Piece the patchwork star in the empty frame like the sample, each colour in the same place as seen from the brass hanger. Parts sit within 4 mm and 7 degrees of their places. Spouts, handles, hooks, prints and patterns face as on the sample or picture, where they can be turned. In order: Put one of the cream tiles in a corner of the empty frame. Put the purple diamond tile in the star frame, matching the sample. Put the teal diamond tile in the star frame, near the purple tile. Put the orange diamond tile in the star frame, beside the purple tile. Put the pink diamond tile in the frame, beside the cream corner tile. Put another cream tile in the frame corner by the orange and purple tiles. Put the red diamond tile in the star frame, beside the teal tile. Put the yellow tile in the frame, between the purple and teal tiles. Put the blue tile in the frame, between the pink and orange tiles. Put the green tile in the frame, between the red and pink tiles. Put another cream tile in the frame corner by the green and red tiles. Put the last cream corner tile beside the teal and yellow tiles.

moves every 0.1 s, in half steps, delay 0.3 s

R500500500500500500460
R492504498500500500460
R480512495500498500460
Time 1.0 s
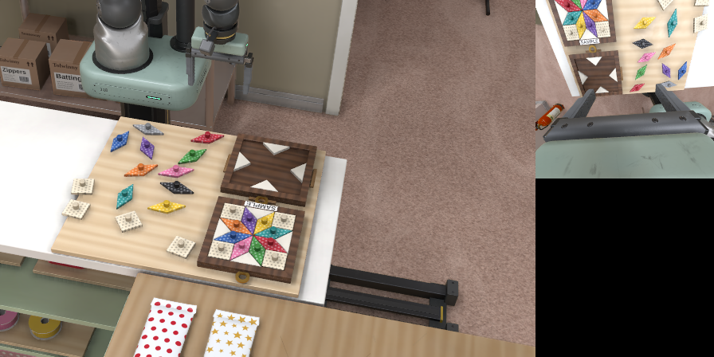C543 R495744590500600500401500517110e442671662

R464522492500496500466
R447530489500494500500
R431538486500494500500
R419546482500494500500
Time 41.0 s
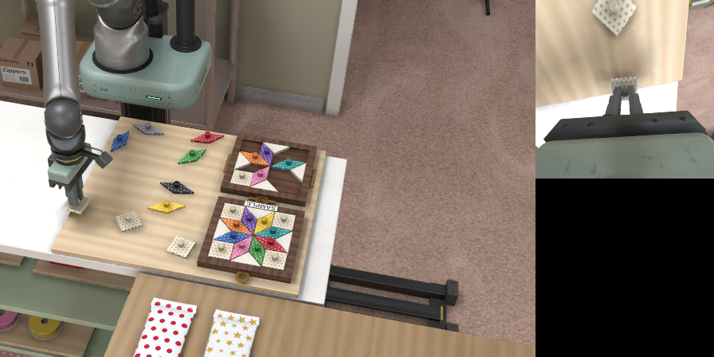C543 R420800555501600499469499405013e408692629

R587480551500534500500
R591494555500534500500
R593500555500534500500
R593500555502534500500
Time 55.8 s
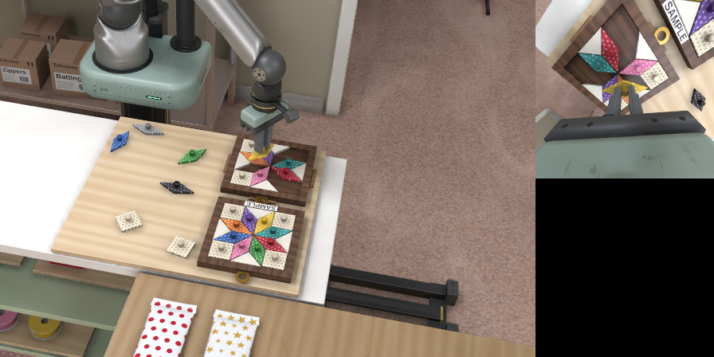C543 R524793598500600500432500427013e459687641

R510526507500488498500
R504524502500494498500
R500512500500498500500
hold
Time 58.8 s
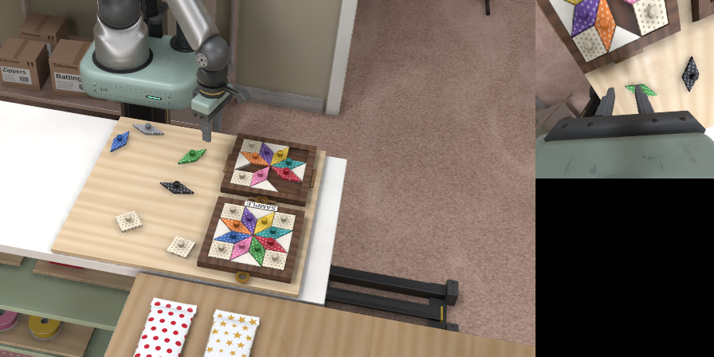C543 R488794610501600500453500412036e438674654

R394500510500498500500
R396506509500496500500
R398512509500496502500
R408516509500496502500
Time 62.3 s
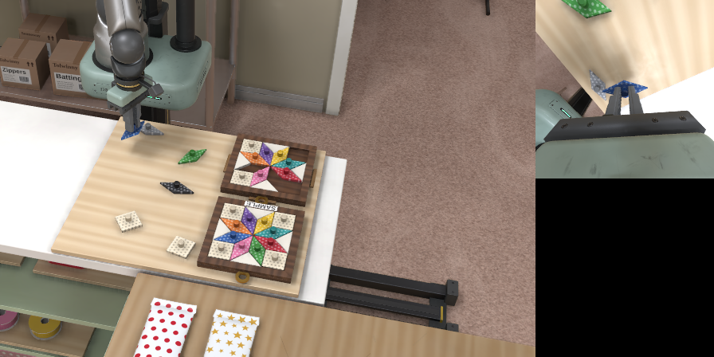C543 R446794612500600500443500418013e424667668

R601502473500526498500
R599500475500526500500e532524452
R601500473500526500500e538526454
R601500473500526498500
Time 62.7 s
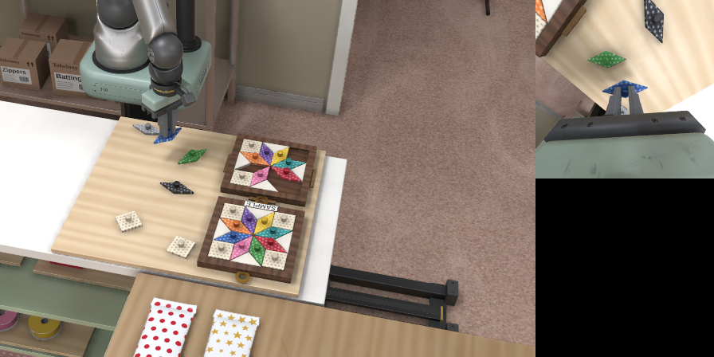C543 R468792606500600500428500431013e430670661

R601500475500526498500
R601502475498526500500
R599504475498526500500
R587508477500526500500
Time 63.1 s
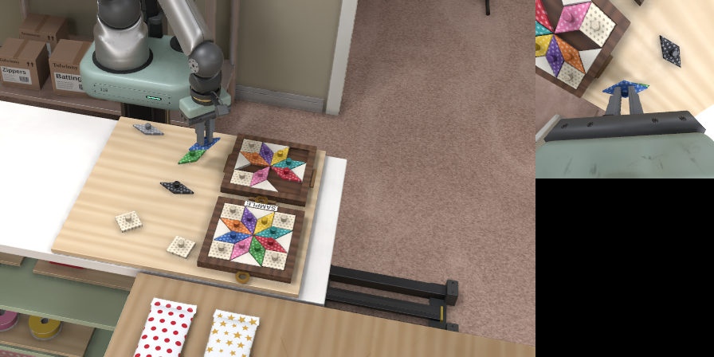C543 R490792600500600501415500447013e439676651

R569514480500526498500
R549522487498524498500
R530526492500520500500
R514524495500514500500
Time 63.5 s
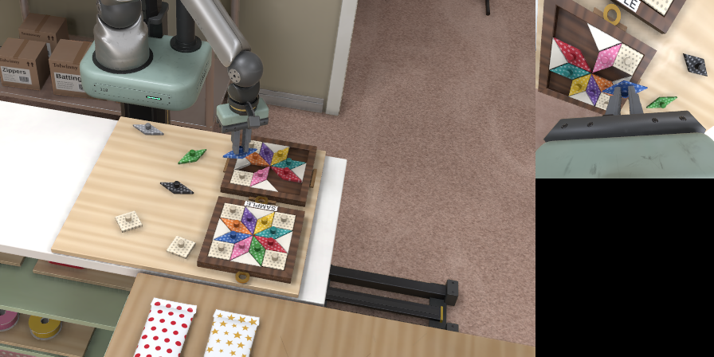C543 R511794595500600501406500465013e452683643

R506522498
R500512500
hold
hold
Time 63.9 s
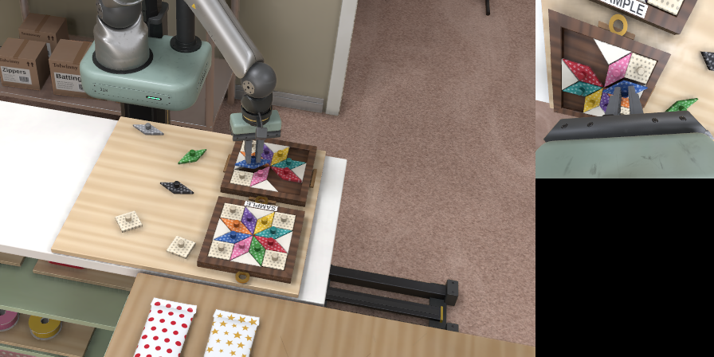C543 R517799593500600500402500478013e459688640

hold
R500506502500502500500
R500514502
R500516500
R500512500500500500523
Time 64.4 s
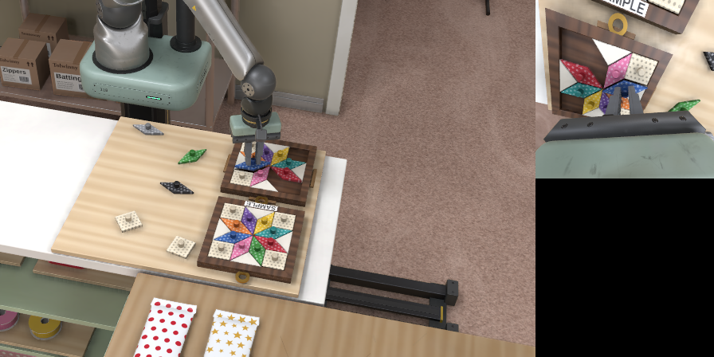C543 R517800593500600500402500478013e459689639

R500506500
hold
hold
hold
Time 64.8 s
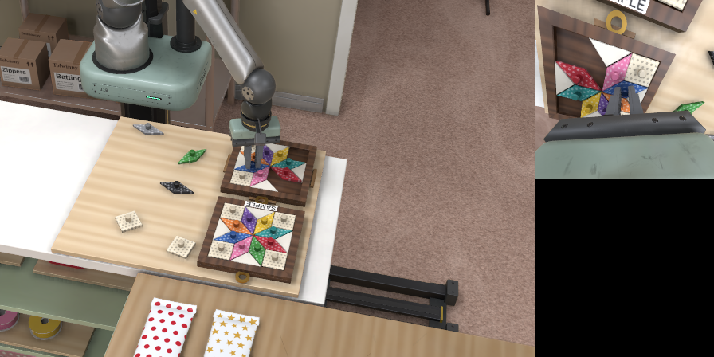C543 R516803593500600500402500479020e460690639

hold
R498484502500494500500
R494468502500488500500
R474464507500482500500
R453472513500478500500
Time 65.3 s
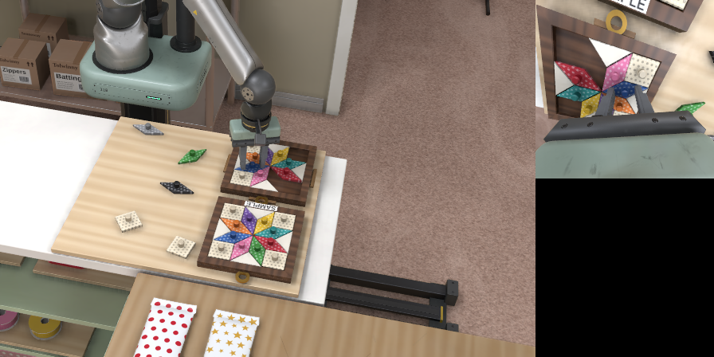C543 R516803593500600500402500478036e460690639

R433478520500476500500
R419484524500474500500
R411496527500474500500
R407508527502476500500
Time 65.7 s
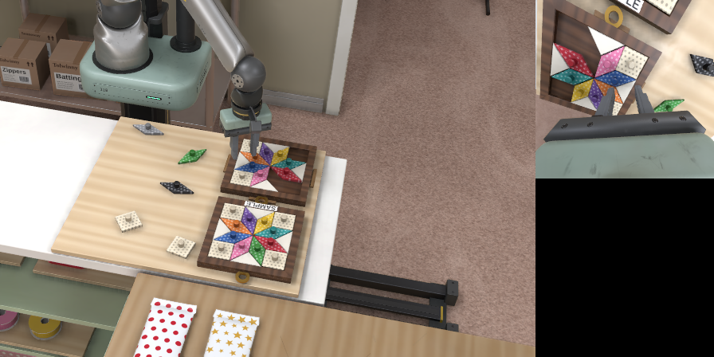C543 R509796595500600500407500464036e454685642

R417516524502476500500
R431520522500476502500
R453520515500480502500
R472518507500484500500
